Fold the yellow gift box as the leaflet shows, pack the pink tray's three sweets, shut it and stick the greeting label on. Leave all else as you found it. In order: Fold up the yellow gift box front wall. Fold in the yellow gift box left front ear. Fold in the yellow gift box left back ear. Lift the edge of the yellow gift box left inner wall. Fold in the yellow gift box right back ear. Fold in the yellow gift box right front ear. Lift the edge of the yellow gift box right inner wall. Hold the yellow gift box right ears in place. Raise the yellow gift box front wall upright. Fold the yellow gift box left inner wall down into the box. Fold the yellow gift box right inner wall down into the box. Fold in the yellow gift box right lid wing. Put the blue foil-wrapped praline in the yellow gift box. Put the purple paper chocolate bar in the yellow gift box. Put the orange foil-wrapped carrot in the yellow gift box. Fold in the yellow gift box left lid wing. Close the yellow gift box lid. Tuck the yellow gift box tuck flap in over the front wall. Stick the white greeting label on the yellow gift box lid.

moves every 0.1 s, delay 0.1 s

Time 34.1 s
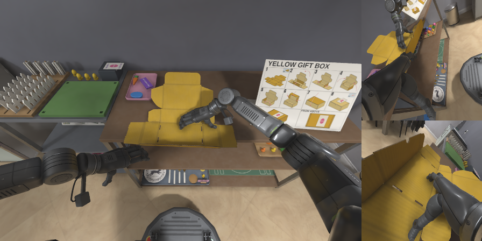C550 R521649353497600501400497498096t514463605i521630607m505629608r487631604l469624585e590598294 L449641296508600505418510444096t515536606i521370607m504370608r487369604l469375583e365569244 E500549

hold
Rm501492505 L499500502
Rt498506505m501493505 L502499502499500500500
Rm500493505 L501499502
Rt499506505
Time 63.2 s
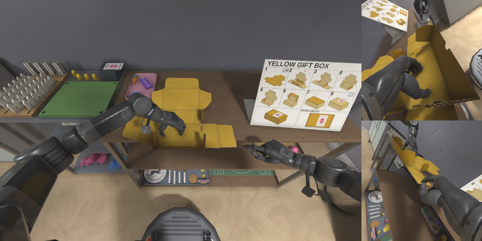C550 R580651317463587533435451558000t533578595i529610621m505540564r490538558l478537555e635579228 L490645342501600501401501486064t515491624i520413626m504412625r488411622l473409609e407599291 E500549

R482536512e476550501
R479517518499499500500e483532510
R479502519
R487485515499497498500
R494474509498495497500
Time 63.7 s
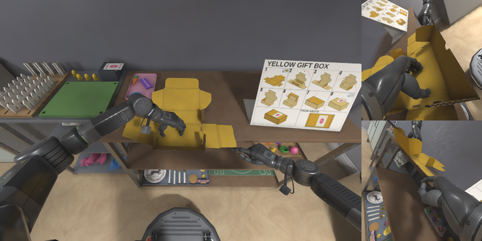C550 R572663323462587533435450557000t533578595i529610621m505540564r490538558l478537555e625600228 L490645342501600501401501486064t515491624i520413626m504412625r488411622l473409609e407599291 E500549

R498464507497491496500
R495458508496488496500
R490455510496486494500
R484453510495485493500
R479455510495485491500
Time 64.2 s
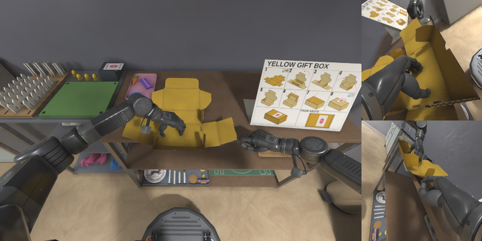C550 R569644326465591521422459546000t533578595i529609622m505540564r490538558l478537555e632587238 L490645342501600501401501486064t515491624i520413626m504412625r488411622l473409609e407599291 E500549

R475457510495486491500
R469462510496488491500i500501499
R464466509496490492500i500502499
R468463506497492493500
R480459504498494495500
